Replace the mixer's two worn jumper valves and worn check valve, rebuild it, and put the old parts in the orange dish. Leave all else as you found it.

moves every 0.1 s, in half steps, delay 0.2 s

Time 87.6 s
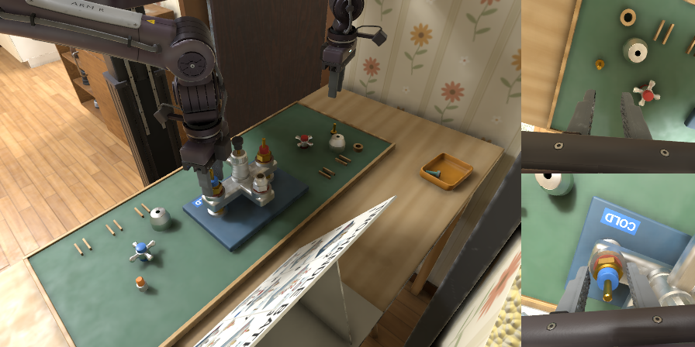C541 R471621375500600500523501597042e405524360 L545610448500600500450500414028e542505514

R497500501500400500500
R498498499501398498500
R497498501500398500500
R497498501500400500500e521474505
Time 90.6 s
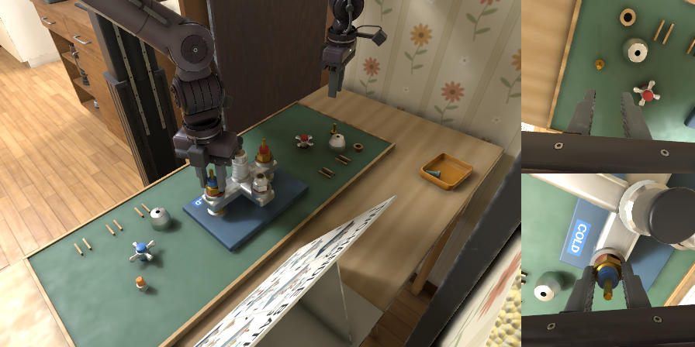C541 R471621375500600500596500470030e416501363 L545609448500600500450500414028e542505514

R497498501500608500500
R497498501500608500500
R497498501500608500500
R497498501500608500500
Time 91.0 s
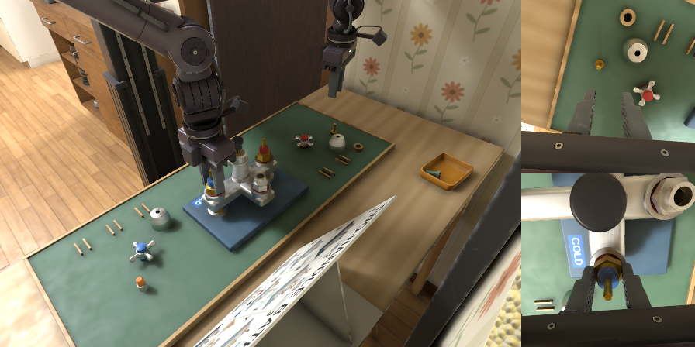C541 R471621375500600500565500424030e413506361 L545609448500600500450500414028e542505514

R497498501500608500500
R497498501500608500500
R497498501500608500500
R497498501500608500500
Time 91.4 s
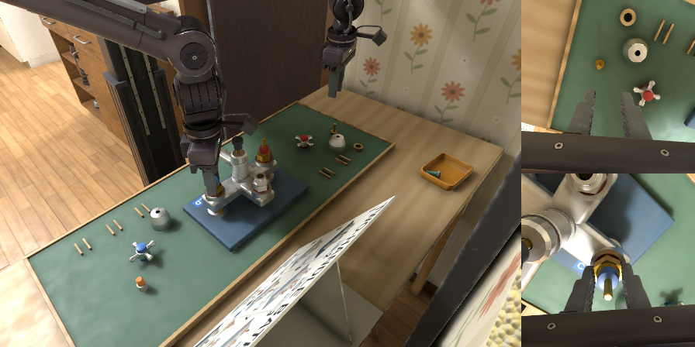C541 R471621375500600500487500401030e409514360 L545609448500600500450500414028e542505514

R498498499500608500500
R498498499498608499500
R498498499498608499500e497520503
R496498499500608500500
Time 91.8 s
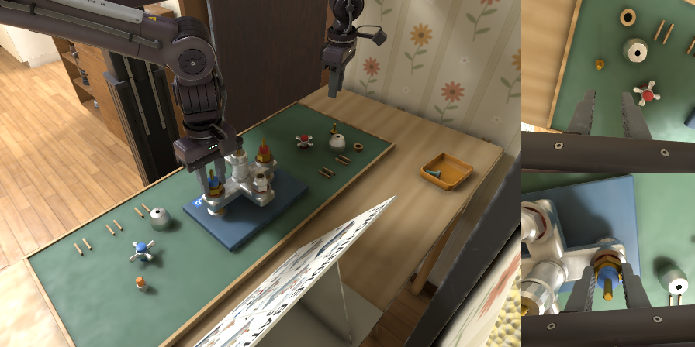C541 R471622375500600500418500443030e406521360 L545609448500600500450500414028e542505514

R496498499500608500500
R496498499500608500500e501510503
R496498499500608500500e506498502
R496498501500608500500e504498501
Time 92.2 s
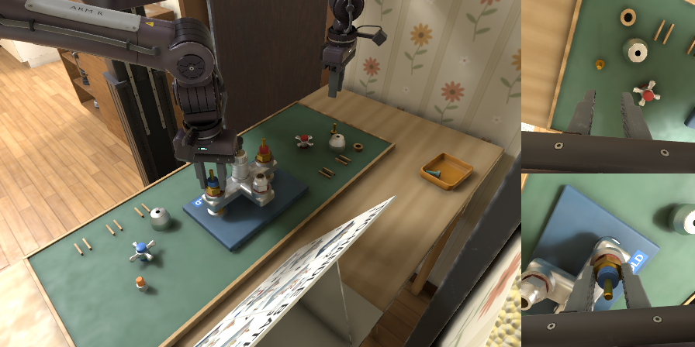C541 R471622375500600500403500522030e404526360 L545610449500600500450500414028e542505514

R496498501500608500500e504500501
R496496501500608500500e504500501
R496496501500608500500e506502502
R496496501500608500500e504500501
